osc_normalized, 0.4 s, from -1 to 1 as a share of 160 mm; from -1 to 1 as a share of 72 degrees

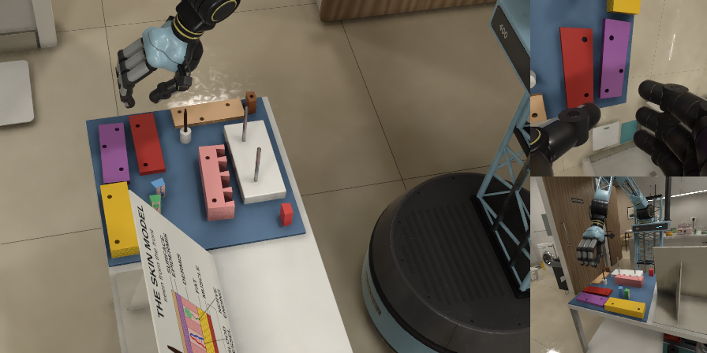R 917 -92 1000, 47 -5 -88, 88 2 47, 37, tips 0 -31 176, 30 29 178, 0 29 178, -30 29 178. Camera 1026 1064 2237, -19 -58 -79, -97 22 7

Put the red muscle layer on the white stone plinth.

[0.005, -0.007, -0.079, 0.000, 0.041, -0.001, 0.51, 0.000, 0.000, 0.000, 0.000, 0.000, 0.000, 0.000, 0.000, 0.000, 0.000, 0.000, 0.000]
